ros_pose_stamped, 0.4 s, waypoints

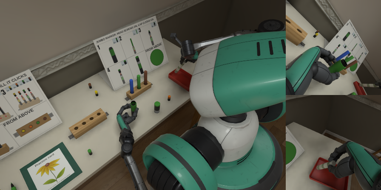R 479 -355 940, 34 0 -94, 2 -100 1, 9, tips 15 33 124, 24 55 125, 7 61 125, -10 43 56, -22 42 51. L 456 31 869, 26 -96 0, -96 -26 0, 23, tips 14 -27 124, 23 -64 125, 5 -64 124, -11 -43 56, -22 -42 51. Base. Camera -38 385 1663, 50 -42 -75, -66 -75 -1
right_pose: {position: {x: 0.4794, y: -0.3550, z: 0.9397}, orientation: {x: 0.985, y: 0.012, z: 0.172, w: 0.001}}
right_gripper: {position: 0.0092}
right_thumb: {thumb_x: 0.0151, thumb_y: 0.0334, thumb_z: 0.1236}
right_index: {index_x: 0.0236, index_y: 0.0546, index_z: 0.1246}
right_middle: {middle_x: 0.0065, middle_y: 0.0605, middle_z: 0.1248}
right_ring: {ring_x: -0.0100, ring_y: 0.0433, ring_z: 0.0557}
right_little: {little_x: -0.0219, little_y: 0.0419, little_z: 0.0507}
left_pose: {position: {x: 0.4563, y: 0.0313, z: 0.8694}, orientation: {x: 0.562, y: -0.430, z: 0.562, w: 0.429}}
left_gripper: {position: 0.0226}
left_thumb: {thumb_x: 0.0143, thumb_y: -0.0267, thumb_z: 0.1244}
left_index: {index_x: 0.0231, index_y: -0.0643, index_z: 0.1246}
left_middle: {middle_x: 0.0047, middle_y: -0.0643, middle_z: 0.1245}
left_ring: {ring_x: -0.0106, ring_y: -0.0428, ring_z: 0.0561}
left_little: {little_x: -0.0221, little_y: -0.0416, little_z: 0.0506}
base: {forward: 0.0000, left: 0.0000, turn_left: 0.000}

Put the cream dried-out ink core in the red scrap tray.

right_pose: {position: {x: 0.4701, y: -0.3530, z: 0.9090}, orientation: {x: 0.985, y: 0.016, z: 0.172, w: 0.000}}
right_gripper: {position: 0.0000}
right_thumb: {thumb_x: 0.0151, thumb_y: 0.0404, thumb_z: 0.1216}
right_index: {index_x: 0.0235, index_y: 0.0527, index_z: 0.1247}
right_middle: {middle_x: 0.0055, middle_y: 0.0555, middle_z: 0.1229}
right_ring: {ring_x: -0.0104, ring_y: 0.0429, ring_z: 0.0557}
right_little: {little_x: -0.0215, little_y: 0.0419, little_z: 0.0507}
left_pose: {position: {x: 0.4561, y: 0.0311, z: 0.8665}, orientation: {x: 0.563, y: -0.431, z: 0.560, w: 0.429}}
left_gripper: {position: 0.0080}
left_thumb: {thumb_x: 0.0151, thumb_y: -0.0654, thumb_z: 0.1077}
left_index: {index_x: 0.0206, index_y: -0.0440, index_z: 0.1167}
left_middle: {middle_x: 0.0049, middle_y: -0.0445, middle_z: 0.1146}
left_ring: {ring_x: -0.0108, ring_y: -0.0431, ring_z: 0.0560}
left_little: {little_x: -0.0215, little_y: -0.0412, little_z: 0.0507}
base: {forward: 0.0000, left: 0.0001, turn_left: 0.000}
